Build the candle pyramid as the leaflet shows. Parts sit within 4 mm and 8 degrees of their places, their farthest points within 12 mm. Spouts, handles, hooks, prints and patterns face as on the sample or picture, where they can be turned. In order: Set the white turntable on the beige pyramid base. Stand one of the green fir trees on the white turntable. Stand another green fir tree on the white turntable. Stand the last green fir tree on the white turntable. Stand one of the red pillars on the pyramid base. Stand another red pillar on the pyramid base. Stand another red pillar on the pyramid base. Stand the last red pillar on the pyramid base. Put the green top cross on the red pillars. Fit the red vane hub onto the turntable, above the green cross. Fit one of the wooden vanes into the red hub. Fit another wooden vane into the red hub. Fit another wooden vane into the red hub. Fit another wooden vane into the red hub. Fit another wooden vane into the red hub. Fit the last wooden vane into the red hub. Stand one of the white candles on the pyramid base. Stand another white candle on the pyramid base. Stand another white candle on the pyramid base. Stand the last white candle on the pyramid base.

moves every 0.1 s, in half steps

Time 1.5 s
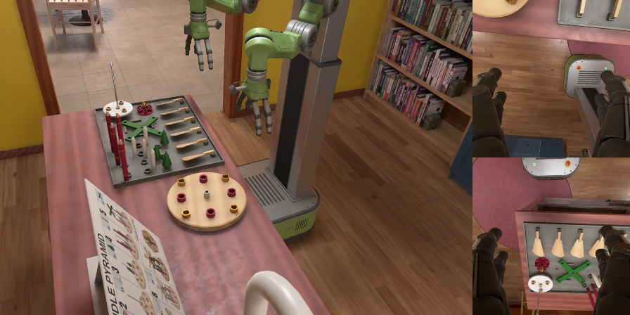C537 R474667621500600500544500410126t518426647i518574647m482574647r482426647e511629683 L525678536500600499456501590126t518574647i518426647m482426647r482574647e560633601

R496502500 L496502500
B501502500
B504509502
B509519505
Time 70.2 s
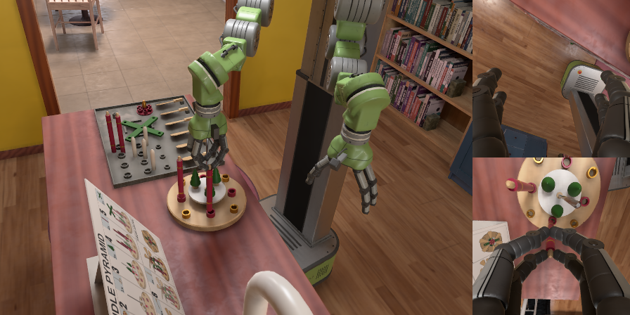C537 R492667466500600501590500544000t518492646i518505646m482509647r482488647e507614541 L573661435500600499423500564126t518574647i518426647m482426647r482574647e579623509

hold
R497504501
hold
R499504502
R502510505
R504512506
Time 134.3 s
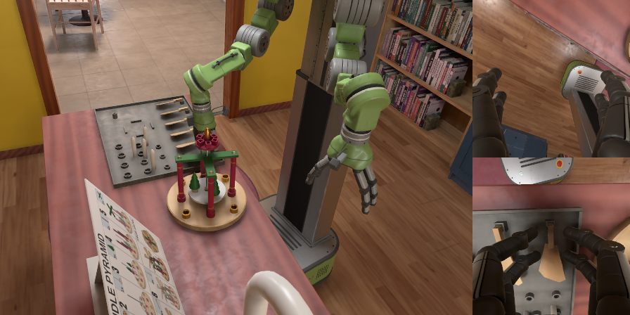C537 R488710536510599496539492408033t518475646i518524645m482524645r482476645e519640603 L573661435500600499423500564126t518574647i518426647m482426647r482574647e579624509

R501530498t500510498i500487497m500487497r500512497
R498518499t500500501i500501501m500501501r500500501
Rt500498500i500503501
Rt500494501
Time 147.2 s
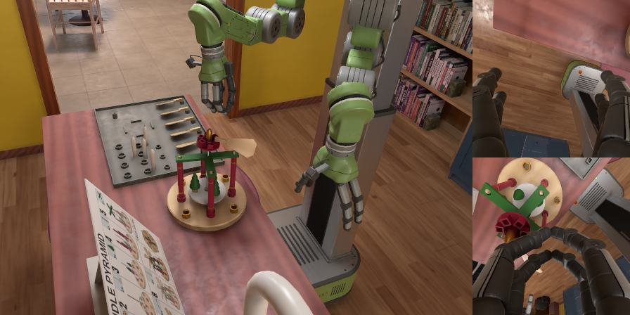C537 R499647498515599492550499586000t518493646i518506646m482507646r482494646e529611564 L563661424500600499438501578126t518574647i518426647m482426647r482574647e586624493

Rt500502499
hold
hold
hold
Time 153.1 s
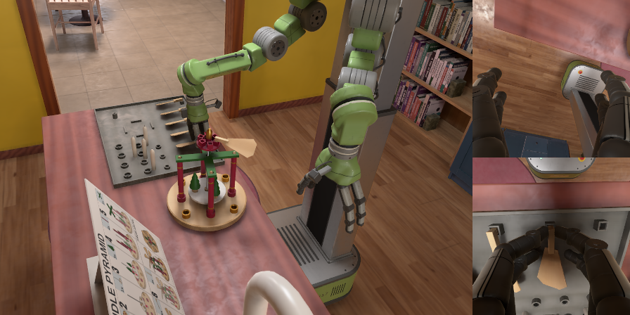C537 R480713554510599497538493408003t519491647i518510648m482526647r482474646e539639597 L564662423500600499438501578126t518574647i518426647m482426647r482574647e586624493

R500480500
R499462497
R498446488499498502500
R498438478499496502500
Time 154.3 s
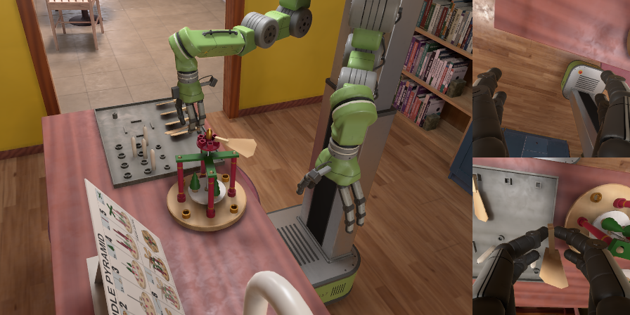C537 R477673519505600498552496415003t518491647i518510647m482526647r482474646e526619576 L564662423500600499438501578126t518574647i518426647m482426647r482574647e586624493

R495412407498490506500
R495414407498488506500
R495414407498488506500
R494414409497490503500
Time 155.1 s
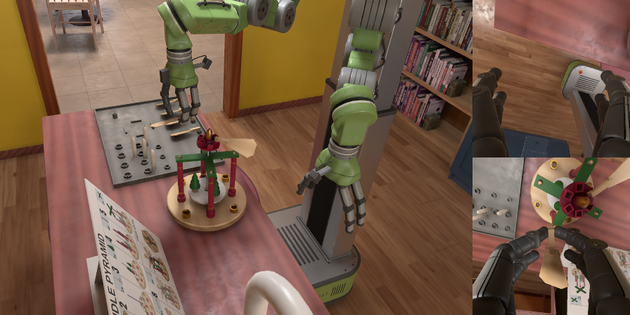C537 R475643482500600497564498424003t518491647i518510647m482526647r482474646e517592548 L564662423500600499438501578126t518574647i518426647m482426647r482574647e586624493

R547530463497492503500
R541530473497494503500
R531524482
R520514489497498501500
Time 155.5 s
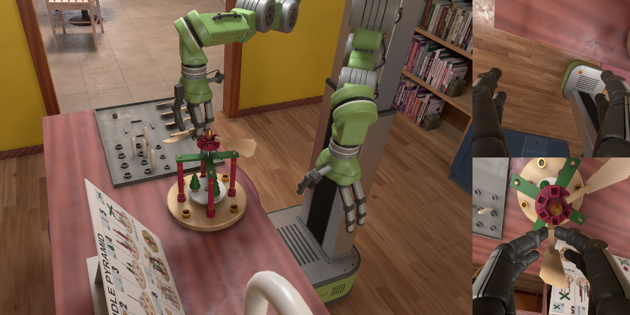C537 R483649475499600496568498426003t518491647i518510647m482526647r482474646e521596545 L564662423500600499438501578126t518574647i518426647m482426647r482574647e586624493

R510506496
hold
hold
hold
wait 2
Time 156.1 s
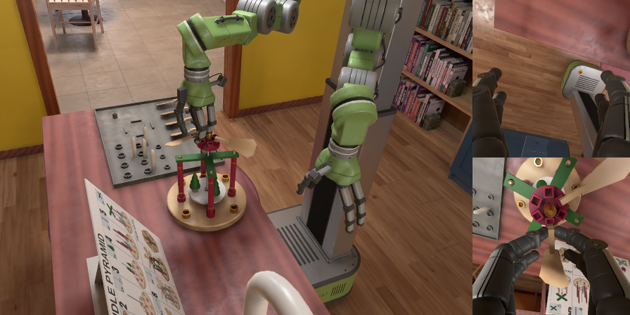C537 R485650474498600496568498427003t518491647i518510647m482526647r482474646e522596544 L564662423500600499438501578126t518574647i518426647m482426647r482574647e586624493

R502498505
hold
hold
hold
R500504504500502496500
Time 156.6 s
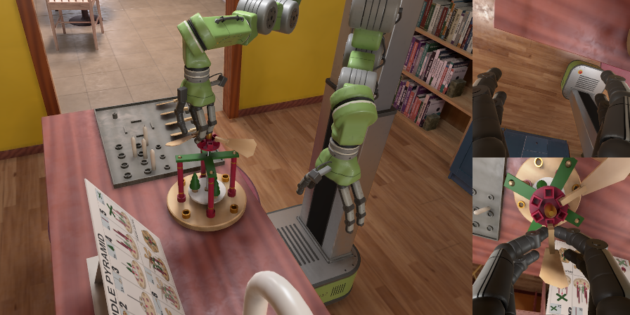C537 R485650474499600496568498427003t518491647i518510647m482526647r482474646e522597545 L564662423500600499438501578126t518574647i518426647m482426647r482574647e586624493

R500512504502504490500e486498492
R498516506502502490500e486504492
R497512503500502494500
R495512502501502492500
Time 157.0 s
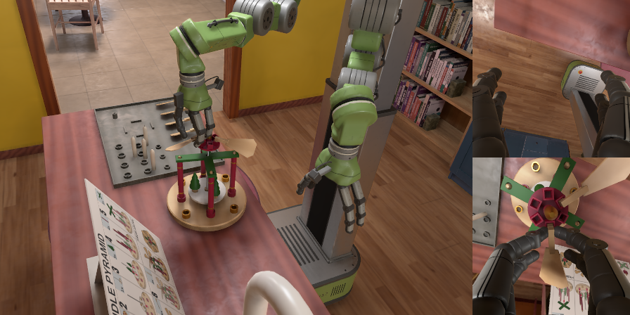C537 R484654474505600497566494425003t518491647i518510647m482526647r482474646e520597544 L564662423500600499438501578126t518574647i518426647m482426647r482574647e586624493

R494512504502502490500
R495514507501500492500
R495514507500500496500
hold
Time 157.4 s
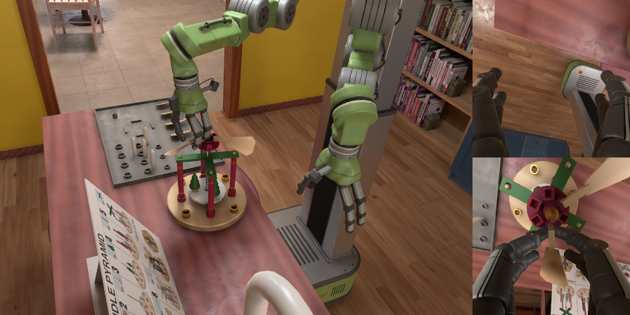C537 R483656474510599497566491425003t518491647i518510647m482526647r482474646e517595542 L564662423500600499438501578126t518574647i518426647m482426647r482574647e586624493

hold
hold
R503500503498500506500t500501500i500499500
R503496503495500511500t500501500i500499500
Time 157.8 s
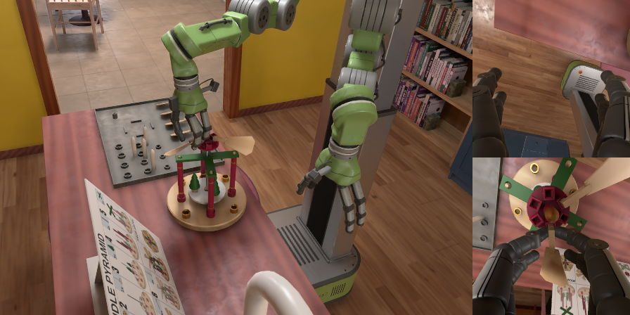C537 R483656474508600496566492425004t518491647i518511648m482526647r482474646e517596543 L564662423500600499438501578126t518574647i518426647m482426647r482574647e586624493

R505488504492500520500t500499500i500501500m500501500r500499500
R507478505489500528500t500499499i500501499m500502500r500498500
R509474506489500526500m500501500r500499500
R507476505492500520500m500499500r500501500
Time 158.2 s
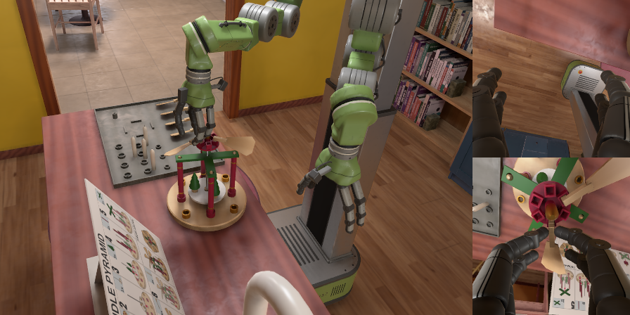C537 R483652474491599490566498425007t518490646i518512647m482527647r482473646e524603548 L564662423500600499438501578126t518574647i518426647m482426647r482574647e586624493

R503486503497500512500t500497500i500502500m500497500r500503500
Rt500494500i500505500m500495500r500504500e502530494
Rm500495500r500504500
R500500504500500500500i500503500m500495500r500504500
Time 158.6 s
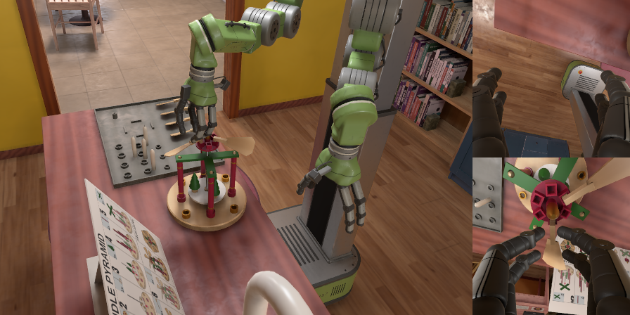C537 R483651474488599490566501425016t518484646i518516647m482522647r482477646e525606548 L564662423500600499438501578126t518574647i518426647m482426647r482574647e586624493

Rm500495500r500505500
Rm500495500r500505500
Rr500504500
Rr500503500
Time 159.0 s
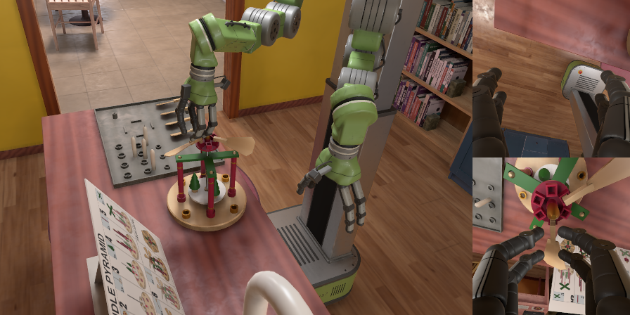C537 R483651474488599489566500425017t518484646i518517647m482517647r482482646e526607548 L564662423500600499438501578126t518574647i518426647m482426647r482574647e586624493

Rt500505500i500494500m500495500r500504500
Rm500494500r500504500
Rt500505500i500494500m500494500r500504500
R501498503t500505500i500494499m500494499r500504500
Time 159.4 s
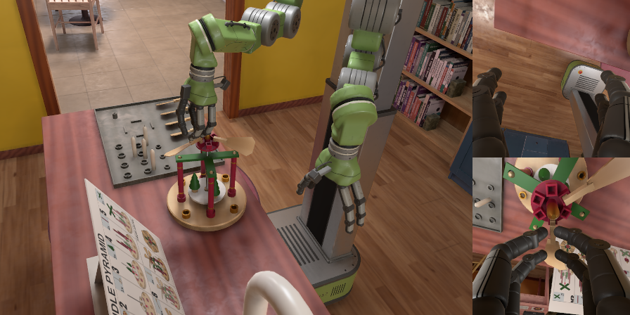C537 R483651474488599490567500425006t518489646i518511647m482512647r482487646e525607548 L564662423500600499438501578126t518574647i518426647m482426647r482574647e586624493

Rt500505500i500494499m500494499r500504500
Rt500505500i500494500m500495500r500504500
Rt500504500m500496500r500505500
Rm500497500r500505500
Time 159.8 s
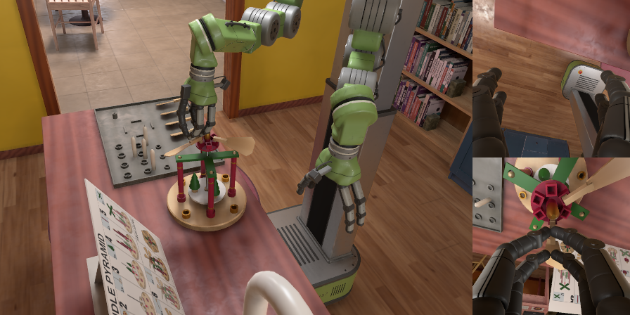C537 R483651474488599490567500425000t518493647i518506647m482506647r482491647e525606548 L564662423500600499438501578126t518574647i518426647m482426647r482574647e586624493

R501502503r500505500
R503506499t500504499i500495498m500497499r500503499
R504510500t500506498i500492497m500494498r500505498
R503516503m500493497r500505497
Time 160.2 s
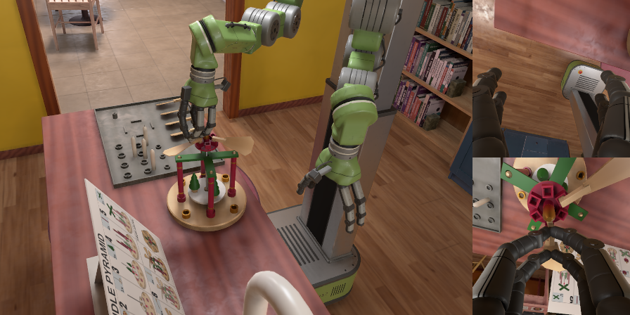C537 R484652474488599489567500425000t518494647i518505647m482506647r482493647e525607548 L564662423500600499438501578126t518574647i518426647m482426647r482574647e586624493

R500520506497500501500i500493497
R498526510
R498534510t500515492i500481491m500481490r500518491
R499540508501500503500t500525485i500469480m500469479r500531480
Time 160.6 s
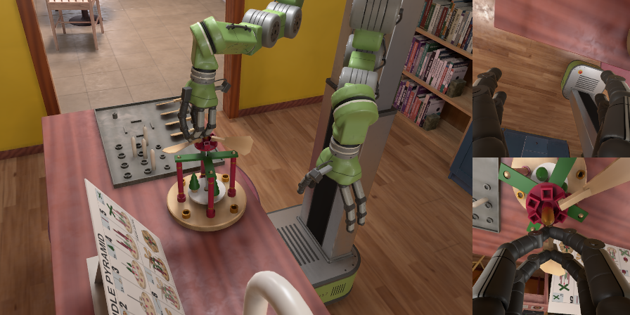C537 R483653474487598488566499425000t518494647i518504645m482504646r482493646e526608549 L564662423500600499438501578126t518574647i518426647m482426647r482574647e586624493

R498540506t500529481i500463474m500463473r500537474
Ri500464475
R501524507503500499500
R501510507i500463475m500465474
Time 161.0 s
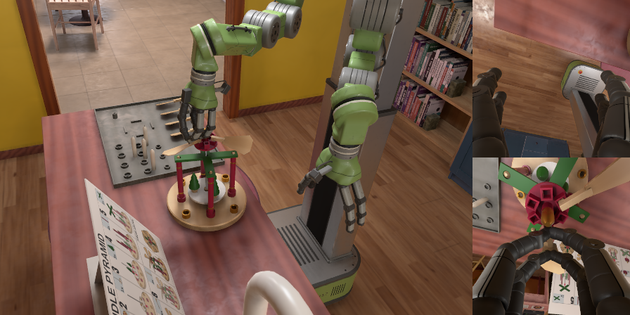C537 R483654474487598488566500425000t518495646i518504644m482503646r482494646e526609549 L564662423500600499438501578126t518574647i518426647m482426647r482574647e586624493

R502498505503500499500
R501486503i500464475
R503476503
R502470505
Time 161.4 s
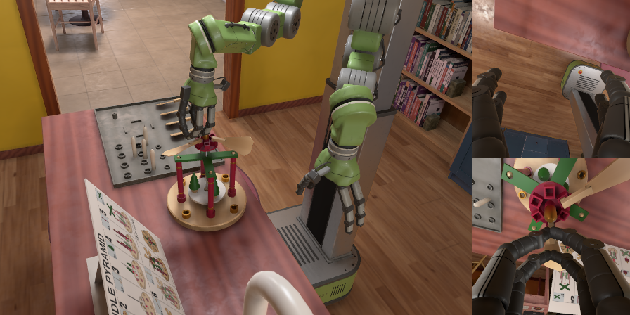C537 R483651474487599489566500425000t518495646i518504645m482503646r482494646e526607548 L564662423500600499438501578126t518574647i518426647m482426647r482574647e586624493

R504476506
hold
hold
hold
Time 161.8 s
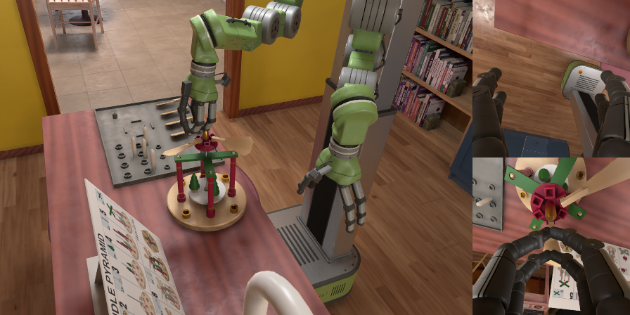C537 R484649474487599489566500425000t518495646i518504645m482503646r482494646e526605548 L564662423500600499438501578126t518574647i518426647m482426647r482574647e586624493

hold
Rt501522487i500470481m500472481r500528482
R500496504t501517490i500476486m500477486r500523486
R494494510t500508493i500487491m500488491r500513491
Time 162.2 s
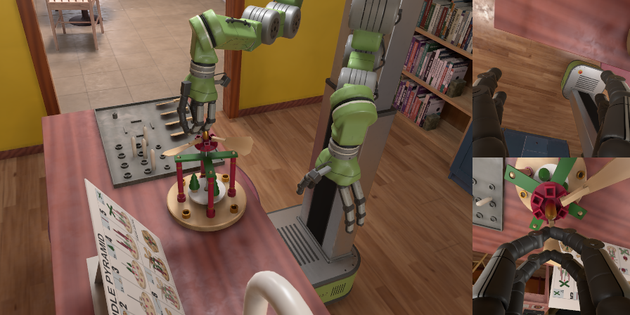C537 R483649474487599489566500425000t518495647i518504645m482503646r482494646e526605548 L564662423500600499438501578126t518574647i518426647m482426647r482574647e586624493

R484494519501502498500t500490498i500508499m500509498r500493498
R465506533503504497500t500479500i500524502m500524501r500479501
R451520547503506497500t500479501i500525503m500524502r500478502
R448536563504508495500t500486501
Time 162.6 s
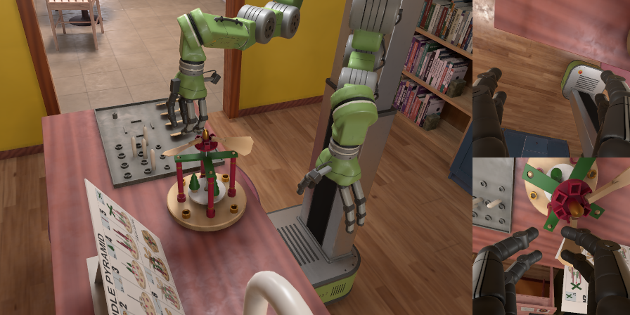C537 R475651482489599491564500423035t518474646i518524647m482524646r482476646e522606551 L564662423500600499438501578126t518574647i518426647m482426647r482574647e586624493

R458544578504510495500t500496501i500507501m500507501r500493501
R474550595504510495500i500502500r500499500
R491554607504510495500t500501500m500499500
R501558610505510493500i500499500m500499500r500501500
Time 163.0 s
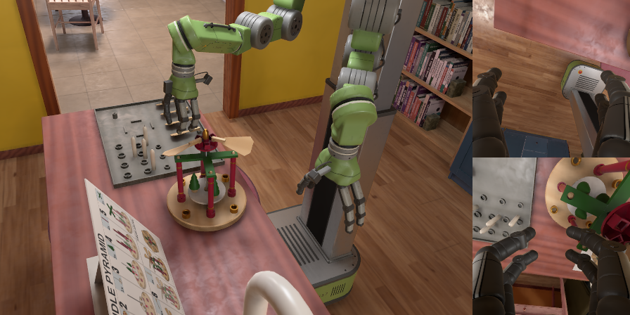C537 R471662501492600494558500419040t518472647i518528647m482528647r482472646e522615563 L564662423500600499438501578126t518574647i518426647m482426647r482574647e586624493

R502560613505510493500t500501500m500499500
R501560610506510491500m500499500
R499560610506510491500t500501500i500499500r500501500
R497560609503510493500t500501500i500499500m500499500
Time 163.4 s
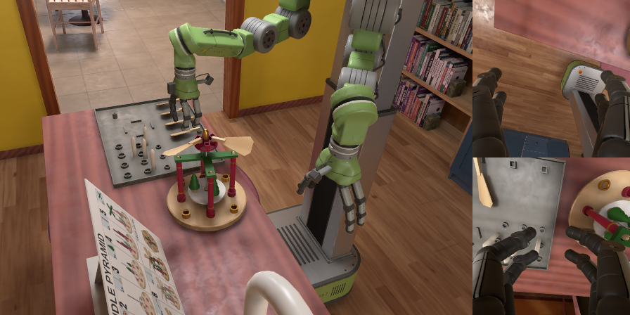C537 R472674524498600497552499415038t518473647i518527647m482527647r482473646e526624577 L564662423500600499438500578126t518574647i518426647m482426647r482574647e586624493

R498560611503510493500
R501560610503510493500
R501558610503510493500
R499558608503508493500
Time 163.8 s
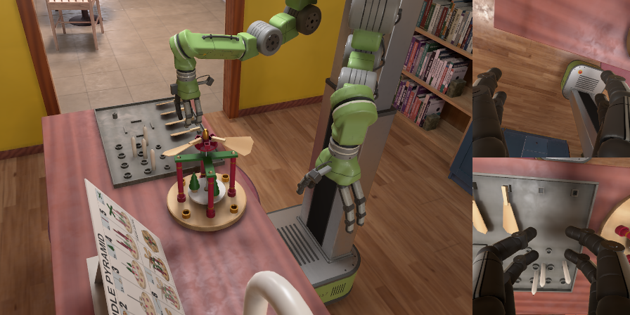C537 R472685544502600498547497412037t518474647i518526647m482527646r482473646e532632590 L564662423500600499438501578126t518574647i518426647m482426647r482574647e586624493

R499554603501508492500
R500550591500508494500
R499542577500508496500
R500536565502506496500
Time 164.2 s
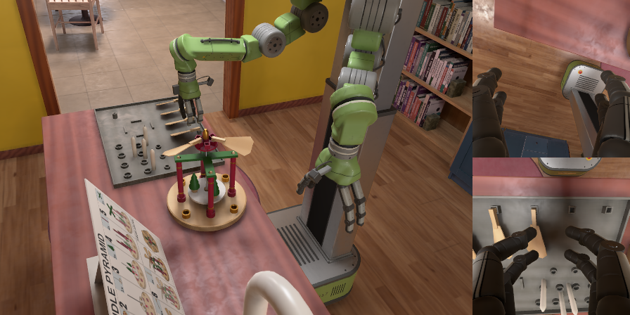C537 R472697564507600497541495409037t518474647i518526647m482526646r482473646e537636598 L564662423500600499438501578126t518574647i518426647m482426647r482574647e586624493

R500528554502504496500
R501520539501504498500
R500512526
R501506513
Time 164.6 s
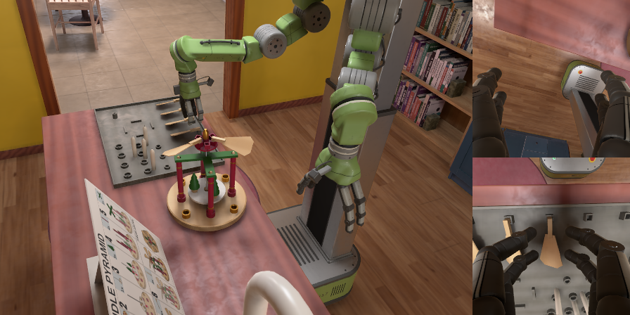C537 R472701571509600497539494408037t518474647i518526647m482526646r482473646e539638601 L564662423500600499438501578126t518574647i518426647m482426647r482574647e586624493

hold
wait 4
Re494534498
R500500500
hold
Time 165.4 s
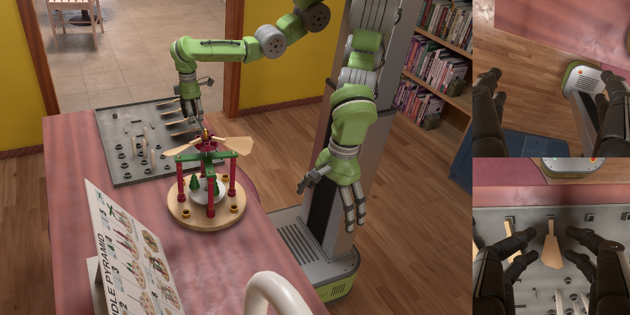C537 R472701571508600498539495408037t518474647i518526647m482526646r482473646e539638601 L564662423500600499438501578126t518574647i518426647m482426647r482574647e586624493

hold
hold
R503516503499502497500
R505534504497502497500
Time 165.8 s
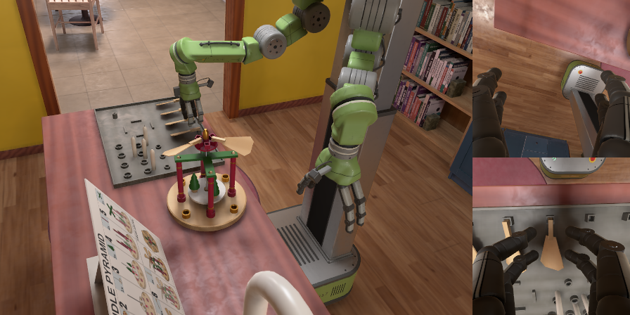C537 R472703571510599497538494408037t518474647i518526647m482526646r482473646e538639601 L564662423500600499438501578126t518574647i518426647m482426647r482574647e586624493

R505544504
R506544502498500499500
R506536500
R504524500
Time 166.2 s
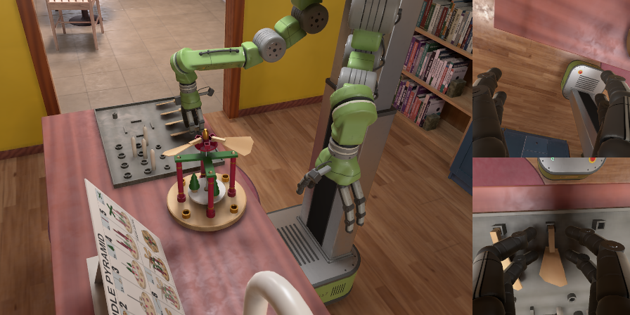C537 R473712571511599496538492408037t518474647i518526647m482526646r482473646e538642601 L564662423500600499438501578126t518574647i518426647m482426647r482574647e586624493

R502512501
hold
hold
R502498501
Rt500509500i500491500
